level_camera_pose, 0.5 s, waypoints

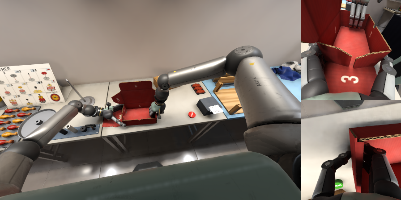R 42 634 365, -9 100 0, -99 -9 -8, 4, tips 0 -6 142, 23 16 145, 0 16 145, -23 16 146. L -177 626 361, 94 32 7, 10 -7 -99, 126, tips 0 85 139, 23 -78 145, 0 -76 146, -23 -76 145. Base. Head -9 52. Camera 666, 0 79 62, 100 0 0
R511659341491600500401491492004t500500500i500500500m500500500r500500500 L456657340594532507510493401126t500500500i500500500m500500500r500500500 B500500500 E500500

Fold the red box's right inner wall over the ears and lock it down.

R510659341494600500401494492008t500498500i500502500m500502500r500502500 Lt500498502i500502501m500501500r500501500 E501500
